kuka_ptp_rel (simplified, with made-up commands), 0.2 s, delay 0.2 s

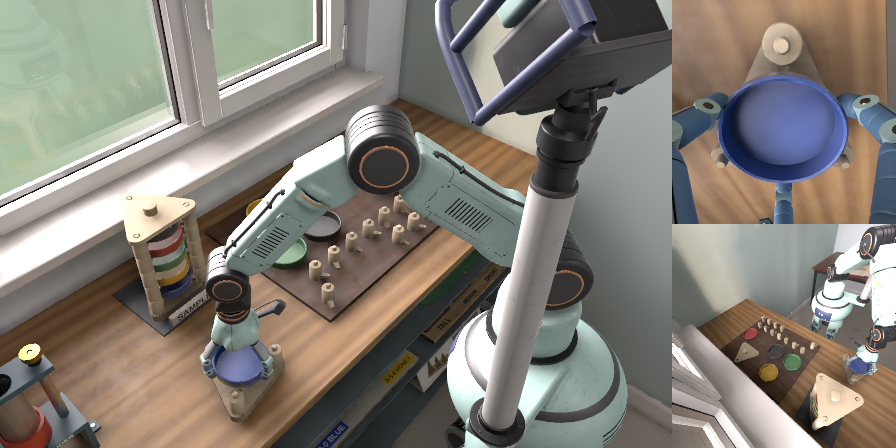R joints -44 44 94 -6 38 -83, 389 376 75, 1 0 -100, -66 75 -1, 102, tips 0 -60 147, 50 29 147, -51 29 147. Torso joints 318. Base. Camera -195 761 1041, 50 -56 -66, -74 -67 2

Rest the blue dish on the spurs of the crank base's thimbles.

PTP_REL {A1 0.05, A2 0.88, A3 -0.22, A4 -0.08, A5 -0.64, A6 0.06}
GRIP(87.1)
